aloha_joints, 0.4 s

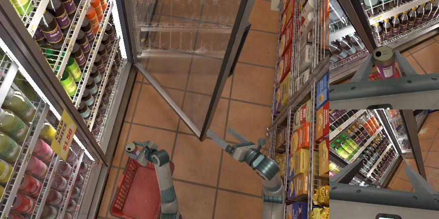R joints 66 7 -20 116 -128 96 55, 653 25 934, 58 72 -38, 43 -67 -60, 128. L joints 27 -12 17 107 125 89 34, 620 451 511, 26 70 -66, 94 -34 0, 65. Torso joints 349. Camera 139 162 2247, 40 8 -91, 20 -98 0
[0.469, -0.209, 0.300, 1.865, 2.185, 1.557, 0.592, 0.50, 1.159, 0.127, -0.350, 2.024, -2.225, 1.680, 0.952, 1.00, 0.349]

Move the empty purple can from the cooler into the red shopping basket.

[0.169, -0.133, 0.190, 2.072, 2.493, 1.482, 0.493, 0.49, 1.158, 0.127, -0.350, 2.024, -2.226, 1.679, 0.952, 1.00, 0.349]
